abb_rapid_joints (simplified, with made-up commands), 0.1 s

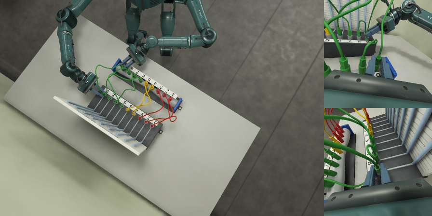R joints 88 33 -76 55 -63 61 -47, 683 -154 118, 38 69 -61, 88 -48 0, 15. L joints 83 32 -88 115 -160 38 68, 516 -66 118, 65 -71 -25, -74 -67 -1, 15. Torso joints 203. Base. Camera 863 198 1187, -13 -2 -99, -12 99 0
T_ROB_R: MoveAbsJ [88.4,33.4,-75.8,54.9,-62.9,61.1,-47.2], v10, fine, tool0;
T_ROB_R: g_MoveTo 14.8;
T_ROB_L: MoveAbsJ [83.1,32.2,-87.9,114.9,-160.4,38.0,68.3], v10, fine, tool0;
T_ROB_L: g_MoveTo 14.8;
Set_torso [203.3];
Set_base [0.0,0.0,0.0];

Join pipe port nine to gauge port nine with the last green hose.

T_ROB_R: MoveAbsJ [88.6,33.7,-75.6,55.3,-62.7,61.1,-47.1], v80, fine, tool0;
T_ROB_R: g_MoveTo 0.0;
T_ROB_L: MoveAbsJ [83.9,32.0,-87.7,115.3,-158.4,39.4,68.0], v50, fine, tool0;
T_ROB_L: g_MoveTo 0.1;
Set_base [0.0,0.2,0.0];
